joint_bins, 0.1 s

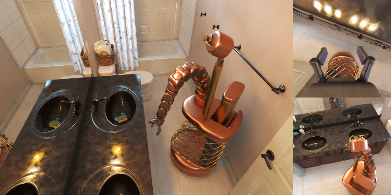R joints -70 12 -1 31 58 0 126, 231 483 213, 13 31 -94, 92 -39 0, 84. Torso joints 588. Camera -331 1222 1445, 48 -56 -67, -77 -64 -2

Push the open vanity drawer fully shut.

done
